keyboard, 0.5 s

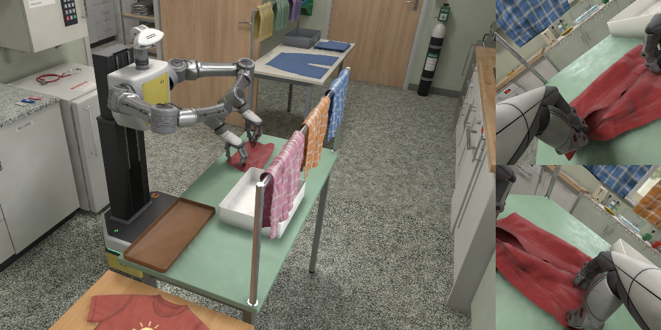R -18 1003 1727, 2 100 0, 92 -2 -39, 45, tips 14 20 134, 25 81 135, 6 81 135, -11 81 132. L 65 992 1915, 1 100 -3, -92 2 39, 0, tips 16 -36 135, 26 -50 134, 5 -52 136, -11 -52 132. Base. Camera 1847, 2 51 86, 100 -4 0

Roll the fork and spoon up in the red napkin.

R> f9 x1
